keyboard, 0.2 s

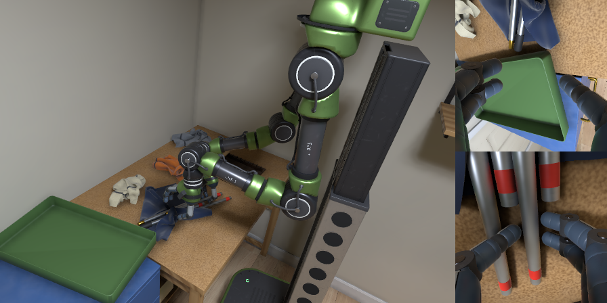R 22 916 1065, -2 100 3, -64 -4 77, 21, tips 0 -19 146, 12 18 147, -12 19 147. L -91 745 799, -42 88 24, 64 47 -61, 59, tips 0 39 145, 12 -38 147, -12 -38 147. Base. Camera 939, 7 52 85, 99 -13 0

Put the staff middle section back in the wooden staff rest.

R> d1 x10 thumb 0 5 0 index 0 -5 0 middle 0 -5 0
